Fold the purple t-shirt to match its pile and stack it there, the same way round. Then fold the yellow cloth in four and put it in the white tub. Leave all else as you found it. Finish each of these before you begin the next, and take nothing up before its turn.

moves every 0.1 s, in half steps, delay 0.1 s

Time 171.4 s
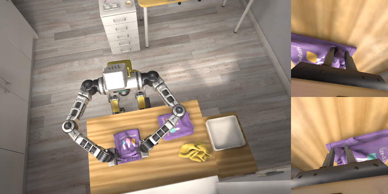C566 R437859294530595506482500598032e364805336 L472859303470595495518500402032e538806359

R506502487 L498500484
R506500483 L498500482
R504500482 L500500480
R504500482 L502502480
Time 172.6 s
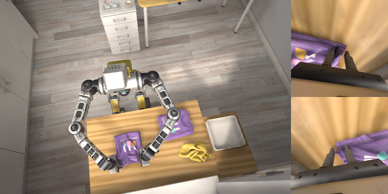C566 R440859282530595506482499598032e375806333 L473859290469595495518500402032e529807354

R502502484 L502500482
R503500490 L503500488
R501500494498502500505 L501500494500500500505
R500496496 L500496496
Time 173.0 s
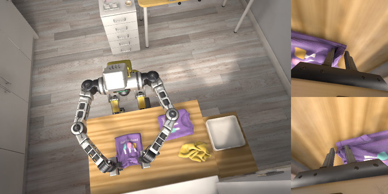C566 R440859280530595505483500598037e378806333 L473859287469595494518500402037e527807353

R498490498500500500505 L500492498500500498504
R498484502 L502486500
R498482502500500500504 L504482502500500500503
R498480502 L502478502
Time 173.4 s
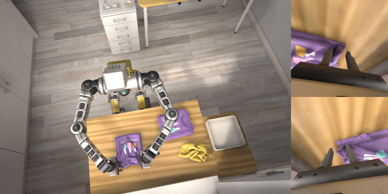C566 R440856280530595505483500598045e377805333 L474856288469595494518500402044e527806353

R498478502 L502478502
R498480504 L502478502
R498480504500500500504 L502480502500500500504
R498482502 L502484502
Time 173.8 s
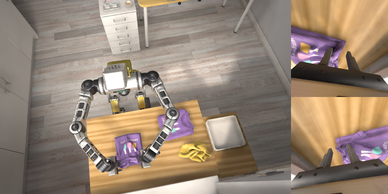C566 R439851281530595505483500598049e376803333 L474852288469595494518500402048e528803353

R498486502 L502486500
R500490504 L502488500
R500492502 L500492502
L500496502
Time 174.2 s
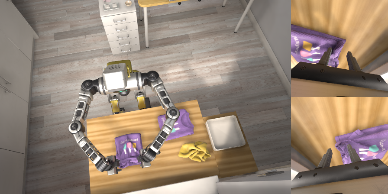C566 R439849281530595505483500598049e376801333 L474849288469595494518500402048e528802353

hold
hold
R500500502502500500500 L500500500502500500500
R502500502504500500497 L500502498504500500497
R502502502506500501500 L500502498506500501500
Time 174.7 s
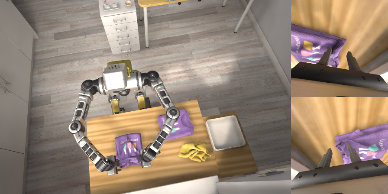C566 R439849281530595506483499598049e377801333 L474849288469595495518501402048e527802353

R502504502508500501500 L500504498508500501500
R502508500510500501500 L500506498510500501500
R502510500510498501496 L500508500510500501497
R502510500510498501500 L500510498510500501500
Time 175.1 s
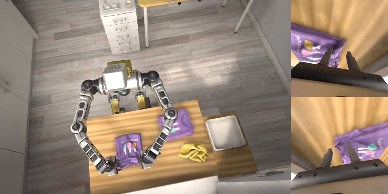C566 R439851281529595513482492598042e381802333 L474851288468595502518508402042e524803351

R502510502510500501500 L502512498510500501500
R502514500508500501500 L500512498510502501500
R500514500508500501500 L500514498508500501500
R498516500 L500518500
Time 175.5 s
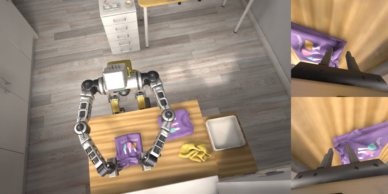C566 R440853282529594519482486597042e386804332 L474853287467594508517515403042e519804350

R500520500 L502520500500500500497
R500524500 L500522498
R500522500 L500522498
R500518500500500502497 L500518500
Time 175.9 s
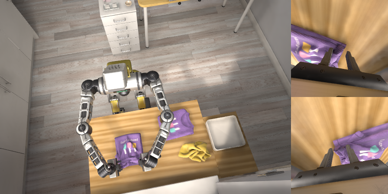C566 R440857282528594521482484597042e387806332 L475857287467594509517516403042e519807350

R500512500 L500512500
R500506500
hold
hold
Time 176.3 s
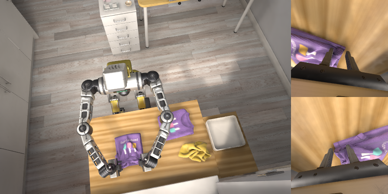C566 R440860282528594520482484597039e387807332 L475860287467594509517515403039e519808350

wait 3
R500502500 L500502500
R502506500 L498504500
R502508500
R502506502 L500504500
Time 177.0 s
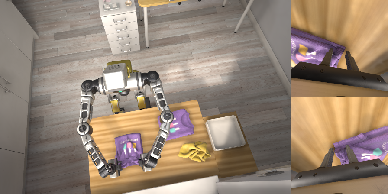C566 R440860282528594521482484597039e387807332 L474860287467594509517515403039e519808350

R502506502
R502508500 L500502500
R502508500 L498502500
R504508502 L498504500
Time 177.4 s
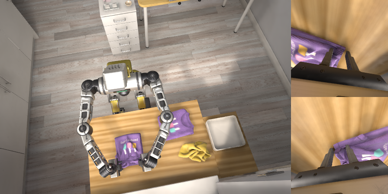C566 R440861282528594520482484597039e387808332 L474860287467594509517515403039e518808350

R504508502500500500493 L498504500500500500495
L500504500
L500504500
hold
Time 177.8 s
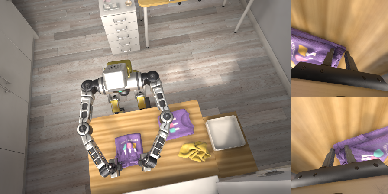C566 R440861282528594520482484597032e387808332 L474861287467594509517515403034e518808350

L498504500500500500497
L498504500500500500496
hold
R502508500 L500504500500500500503
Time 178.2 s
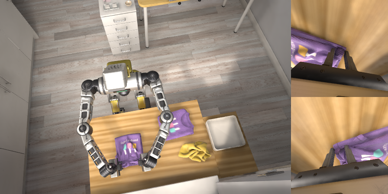C566 R440861282528594520482484597032e387808332 L474861288467594509517515403030e518808350

R502508500500500500493 L500506500500500500496
hold
hold
hold
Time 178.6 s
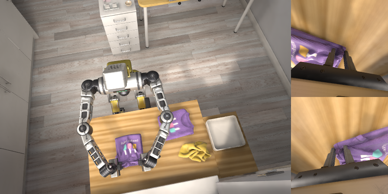C566 R440861282528594520482484597026e387808332 L474861288467594509517515403027e519809350

R502508500500500500493 L500506498500500500492
hold
hold
hold
R500508498500500500492 L500506498500500498493
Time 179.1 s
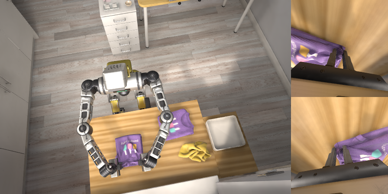C566 R440861282528594520482484597021e387808332 L474861288467594509517515403020e518809350

hold
R500510500500500500492 L500508498
hold
L500508498500498500493
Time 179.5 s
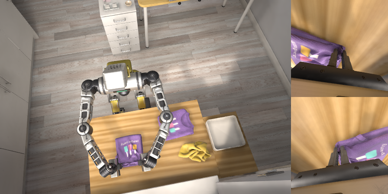C566 R441861282529594520482484597008e387808332 L474861288467594509517516403014e518808350

R500510500500500502500 L500508498500500500493
L500508498500500500500
L500508500500500500495
L500508498500500500495
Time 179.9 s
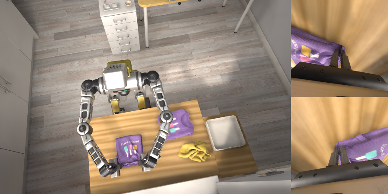C566 R441861282529594520482485597008e387808332 L474861288467594509517516403009e518808350

L500508498
hold
R500512500
hold
R498510500 L502506498
hold
L500508498
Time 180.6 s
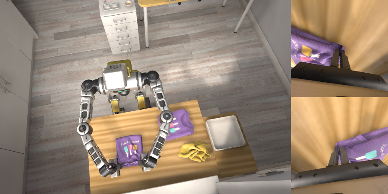C566 R441861282529594520482485597008e387808332 L474861288467594509517516403007e518808350

R500512500
hold
hold
R498510500
hold
R500512500
hold
hold
hold
R498510500
hold
hold
R500512500
hold
hold
hold
R498510500
hold
hold
hold
hold
hold
hold
hold
hold
R500512500
hold
R498510500
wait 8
R500512500
hold
R498510500
hold
hold
hold
R494506497 L504504498
R491502495 L506500499
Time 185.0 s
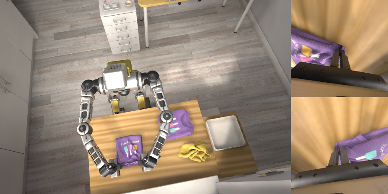C566 R440861282529594520482485597008e387808332 L474861288467594509517516403007e518808350

R487498494 L508496499500498498500
R487496494500500504500 L510494499
R489494495 L510492499
R490494497500500502526 L508492499500500500528
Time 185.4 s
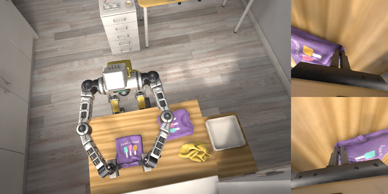C566 R438860281527594520482484597008e386807332 L475860288467594509518516403006e519808350

hold
hold
hold
hold
hold
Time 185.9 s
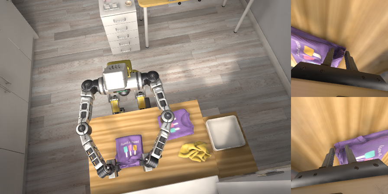C566 R437859281527594520482484597034e386807332 L476859287467594509518516403034e520807350

hold
hold
hold
R500500500
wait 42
R498492498 L502492500
R498484498 L504484500498500500500
R496474500498500500500 L504474500
R494468499496500500500 L506468501496500500500
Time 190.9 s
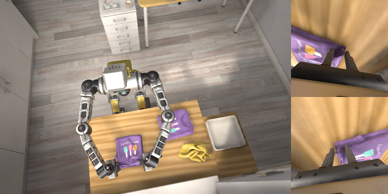C566 R437856281527594520482485597034e385805332 L477856287467594508518515403034e521806350

R492460497494502497500 L506462501496500500500
R494460499494502497500 L506460501494500499500
R496464502494500497500 L504466504494502499500
R498470504494500499505 L501470508494502499505
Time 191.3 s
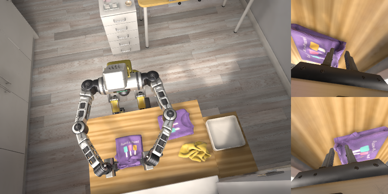C566 R435847281529595515483490598034e380801333 L478847288468595504517510402034e524802352

R498474514492500499500 L498476518492500499500
R497476528492500499504 L494480532490500499505
R493480543492500497500 L493482543490500499500
R494484552492500497503 L492484551492500497503
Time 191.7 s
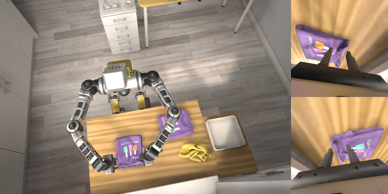C566 R434842288530595509483497598046e370799334 L477842296469595497518502402046e533800356

R493488558492500499500 L489486557492500499500
R493490558492500499500 L491490559492500499500
R494494556492500497500 L492494555492500499500
R494498552492498497500 L490498549494500499500
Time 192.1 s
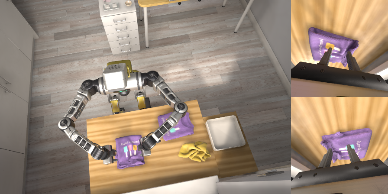C566 R433841299531595503483503599046e358798339 L475841307470595491518496402046e542798362

R496500548492498499500 L490502547494500499500
R497500546494500499503 L490502547494500499500
R497500546494500499500 L491502545494500499500
R497502546494500499500e472494517 L491502545494500499500
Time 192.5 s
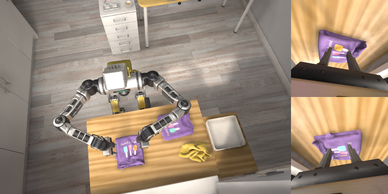C566 R432841309532595497483509598049e350798342 L473841317471595486518491402046e547798366

R496504548494500499500e474492517 L490504547494500499500
R496506548494500499500 L490506547494500497500
R497508542494500499500 L491506541494502497500e511492511
R500506536494500497500 L492506535494502499500
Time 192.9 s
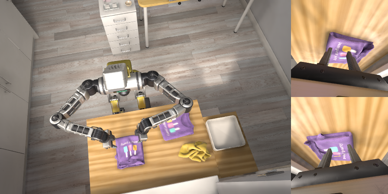C566 R431842319533594492483514598049e345797346 L470842327472594482517486403046e550797369

R500506532 L492508531496500500500
R499506526498500500500 L493508527498500500500
R500506520 L494506519498500500500
R498506514498500500500 L496504514498500500500
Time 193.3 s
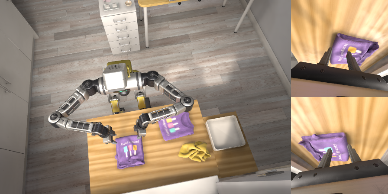C566 R431843325533594490483516597049e343798347 L469843333473594479517483403046e551797370

R499504508
hold
L500500500
hold
L500502500
R500508498 L500510498
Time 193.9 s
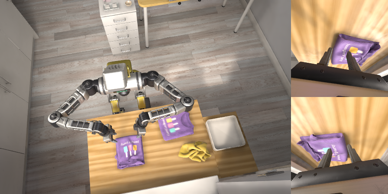C566 R431843326533594489483517597049e342798348 L469844334473594478517483403046e551797370

R502518498502498500497 L502518498502500500500
R502528498 L502526496
R502534498502500500500 L504532496502500500500
R502536500504500500500 L504536496504500500500
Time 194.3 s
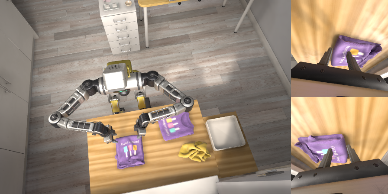C566 R431849326533594491482516597046e343801347 L469849333473594480517484403046e552800370

R502536498 L503536494504500500497
R502536498502500502500 L503536494504500500500
R502534498502500502500 L502534496502500500497
R502528500502500500500 L502528498502500502500
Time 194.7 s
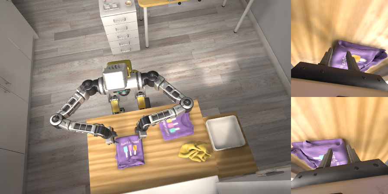C566 R432857325532594493482513597046e344804346 L470857332472594482517487402043e552804370

R502520500502500500500 L502520498
R500510500 L502510498
hold
L500500500
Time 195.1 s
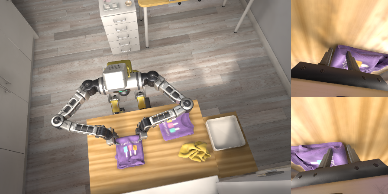C566 R432860325532595494482512598046e344805346 L470860331471594483518487402043e552806370

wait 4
R502502500 L500502500
R502506498 L498504500
R502508498
R502506500
